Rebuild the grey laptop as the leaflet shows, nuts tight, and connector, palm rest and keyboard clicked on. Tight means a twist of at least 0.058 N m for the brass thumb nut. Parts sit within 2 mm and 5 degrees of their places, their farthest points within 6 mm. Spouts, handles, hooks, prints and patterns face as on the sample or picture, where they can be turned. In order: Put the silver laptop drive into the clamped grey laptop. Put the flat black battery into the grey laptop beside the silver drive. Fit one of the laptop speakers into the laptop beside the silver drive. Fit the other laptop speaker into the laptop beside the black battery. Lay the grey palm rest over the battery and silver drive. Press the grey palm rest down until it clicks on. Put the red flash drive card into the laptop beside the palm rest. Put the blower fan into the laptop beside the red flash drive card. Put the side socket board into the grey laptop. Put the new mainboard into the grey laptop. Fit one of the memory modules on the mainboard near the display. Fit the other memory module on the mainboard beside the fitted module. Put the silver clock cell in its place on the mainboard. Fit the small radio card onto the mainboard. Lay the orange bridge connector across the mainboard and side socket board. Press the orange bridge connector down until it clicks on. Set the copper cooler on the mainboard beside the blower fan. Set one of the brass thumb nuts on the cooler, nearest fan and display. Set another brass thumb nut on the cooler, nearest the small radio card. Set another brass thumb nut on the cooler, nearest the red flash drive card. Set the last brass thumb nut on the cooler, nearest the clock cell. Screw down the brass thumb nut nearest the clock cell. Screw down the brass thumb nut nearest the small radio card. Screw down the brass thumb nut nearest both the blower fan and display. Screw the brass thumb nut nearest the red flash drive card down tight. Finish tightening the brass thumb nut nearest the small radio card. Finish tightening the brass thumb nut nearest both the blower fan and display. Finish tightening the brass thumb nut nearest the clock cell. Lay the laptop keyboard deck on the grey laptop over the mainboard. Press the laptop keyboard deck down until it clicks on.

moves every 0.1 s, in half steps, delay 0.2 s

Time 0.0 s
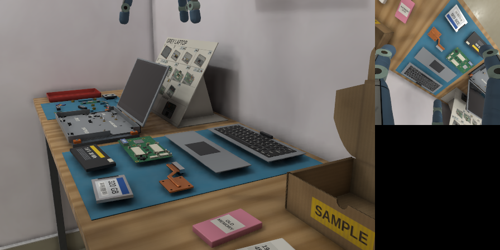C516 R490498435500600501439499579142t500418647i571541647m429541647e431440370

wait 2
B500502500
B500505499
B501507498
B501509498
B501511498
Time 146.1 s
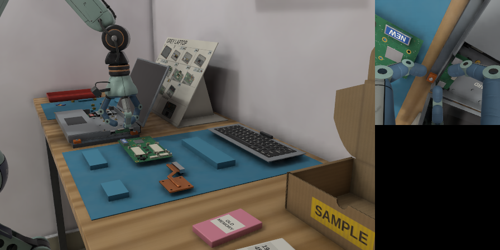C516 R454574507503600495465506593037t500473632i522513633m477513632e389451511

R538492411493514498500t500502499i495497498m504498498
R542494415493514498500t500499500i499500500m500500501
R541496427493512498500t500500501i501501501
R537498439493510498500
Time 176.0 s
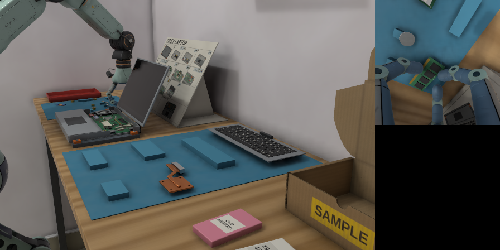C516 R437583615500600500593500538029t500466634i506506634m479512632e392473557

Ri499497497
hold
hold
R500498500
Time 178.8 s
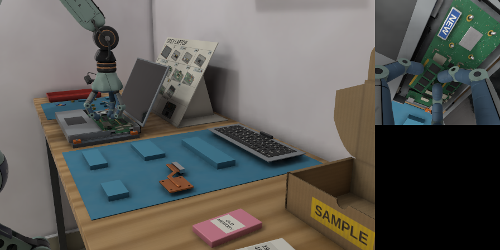C516 R436576538497600499591503541026t500467634i506505632m481511632e382448520

hold
R500500503500498503500
R501502507500494506500
R501504513498490510500
R501506516498488513500
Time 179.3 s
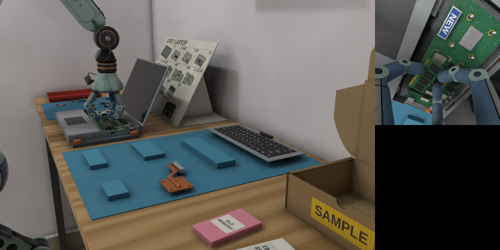C516 R436576538496600499590505543026t500467634i506505632m481511632e383449520

R502508514498488513500
R501508510500490511500
R500508506
R500508503
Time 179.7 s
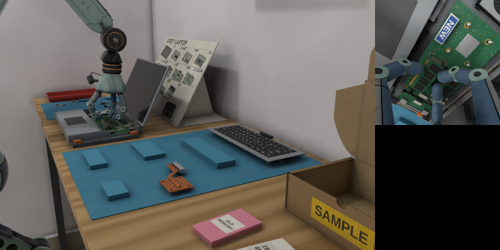C516 R436578541487599497586513550026t500467634i506505632m481511632e388452523

hold
R500502500499500501500
hold
R500500500500500500500
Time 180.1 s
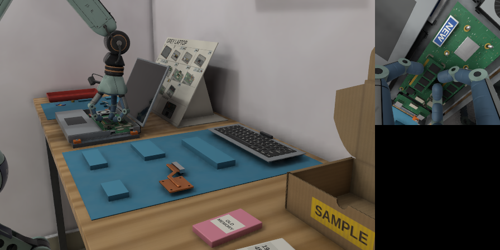C516 R436579542485599497585514551026t500467634i506505632m481511632e389453523

hold
R500502500
R500504500
R500504500
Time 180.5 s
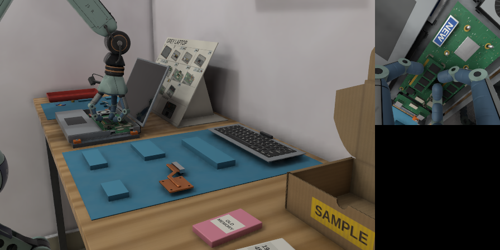C516 R436579542485599496585515551026t500467634i506505632m481511632e389453523

R500506500
R500506500
R500500500
hold
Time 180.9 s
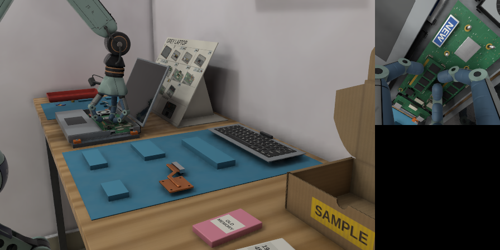C516 R436580542485599496585515551025t500467634i506505632m481510631e390454524

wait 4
Rt500503498
Ri501499500m499501500
Rt500502499i510504501m496503501
Rt500501500i519508501m492505501
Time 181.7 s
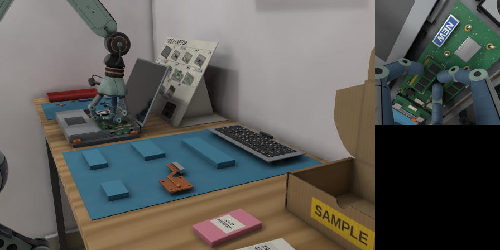C516 R436580542485599496585515551025t500467634i506506632m481510631e390453523

Ri520509501m492505501
Ri517508500m493505501
Ri508504500m493505502
R503498500t500500499i502501500m494505502
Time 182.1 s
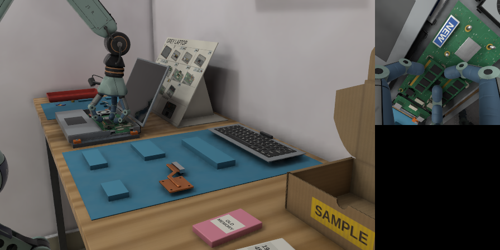C516 R436580542485599496585515551041t500468633i523513632m476513631e389453523

R503492500m494506502
R503484500m495506502
R503480500m496507502
R503484500
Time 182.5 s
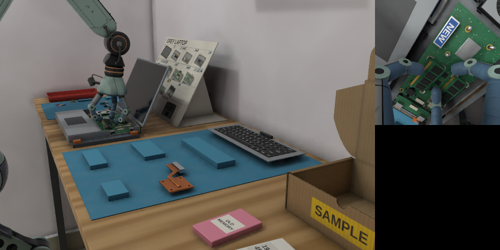C516 R435579542485599496585515551047t500468633i528516632m472513632e388453523

Rm501500500
R500498500m503497499
hold
hold
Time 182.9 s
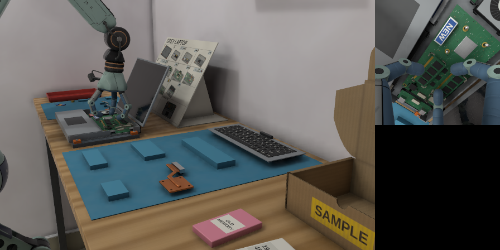C516 R436576542485599496585515551050t500468633i528515632m470519633e387452523

Rm501499500
R500494500
R500488500502500496500
R497482500503500489500
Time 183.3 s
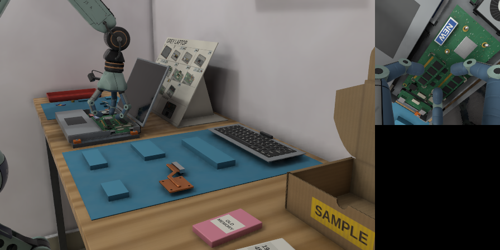C516 R436575542485599496585515551048t500468633i528515632m472516633e387452522

R497478500504500483500
R497478500505500482500
R497484500505500485500
R499490499502500490500
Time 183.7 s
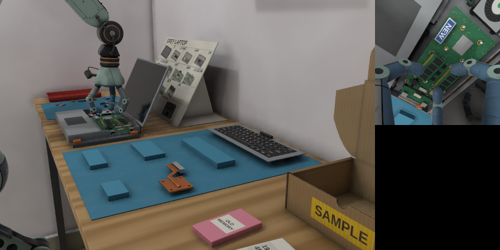C516 R436571542496600499586504551047t500468633i528515632m473516633e380447520

R500498500
R501500501
hold
hold
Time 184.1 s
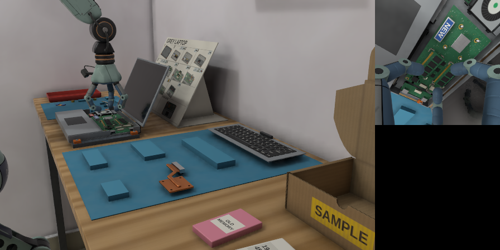C516 R436570542500600500586500551047t500468633i528515632m473516633e377446519

Rt500495506i505503506m495503506
Rt500481513i518511514m481510514
Rt500463514i529517514m471516514
Rt500462508i533519508m467519508
Rt500470501i525515501m475515501
